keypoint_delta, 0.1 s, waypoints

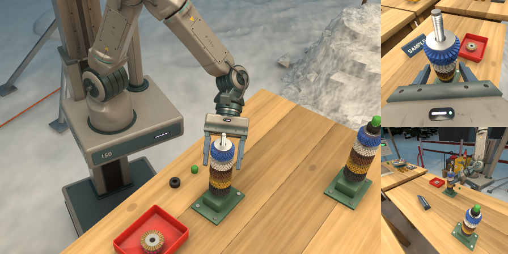R 82 725 677, -14 58 -81, -98 0 17, 72. Camera 869, 0 67 75, 100 0 0

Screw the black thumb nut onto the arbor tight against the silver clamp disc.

R490500540505500500496500500
